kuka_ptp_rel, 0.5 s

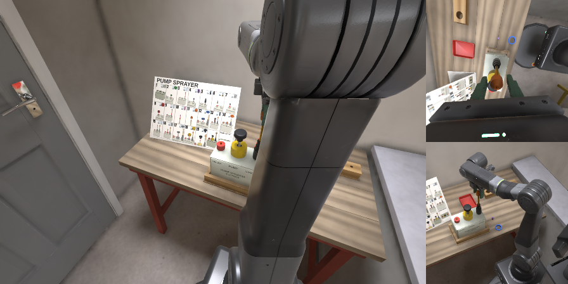R joints -23 13 84 0 84 98, 452 96 323, 0 0 -100, -96 -27 0, 43. Torso joints 366. Base. Camera -92 34 676, 69 30 -66, 40 -92 0

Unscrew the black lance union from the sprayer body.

PTP_REL {A1 0.07, A2 -0.01, A3 -0.08, A4 0.21, A5 0.08, A6 58.94}
